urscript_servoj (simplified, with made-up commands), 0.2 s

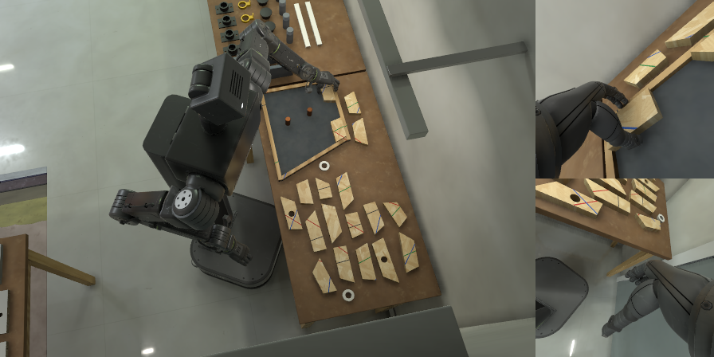R joints -60 4 -2 136 -1 -58 5, 129 -197 92, -32 0 -95, 95 0 -32, 81, tips 13 -10 103, 18 89 104, 3 90 105, -11 90 102, -24 88 86. L joints -41 59 -5 72 -65 -8 147, 246 605 26, 11 4 -99, -86 -49 -12, 57, tips 13 -4 104, 20 -74 105, 6 -74 105, -8 -34 56, -18 -33 50. Torso joints 927. Base. Camera 391 -473 1645, -15 35 -93, 94 33 -3
right: servoj([-1.0464, 0.0718, -0.0332, 2.3748, -0.0227, -1.0106, 0.0905])
right: rq_move(0)
right: set_thumb([0.013, -0.010, 0.103])
right: set_index([0.018, 0.089, 0.104])
right: set_middle([0.003, 0.090, 0.105])
right: set_ring([-0.011, 0.090, 0.102])
right: set_little([-0.024, 0.088, 0.086])
left: servoj([-0.7076, 1.0217, -0.0833, 1.2552, -1.1340, -0.1319, 2.5623])
left: rq_move(73)
left: set_thumb([0.013, -0.004, 0.104])
left: set_index([0.020, -0.074, 0.105])
left: set_middle([0.006, -0.074, 0.105])
left: set_ring([-0.008, -0.034, 0.056])
left: set_little([-0.018, -0.033, 0.050])
set_torso([0.927])
set_base([0.000, 0.000, 0.0000])

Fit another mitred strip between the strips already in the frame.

right: servoj([-1.0463, 0.0718, -0.0331, 2.3735, -0.0225, -1.0093, 0.0905])
left: servoj([-0.8625, 1.0623, 0.0373, 1.3836, -1.1070, -0.1237, 2.5145])
left: rq_move(55)
left: set_thumb([0.013, -0.001, 0.104])
left: set_index([0.020, -0.077, 0.105])
left: set_middle([0.006, -0.077, 0.105])
set_base([0.000, 0.000, 0.0001])
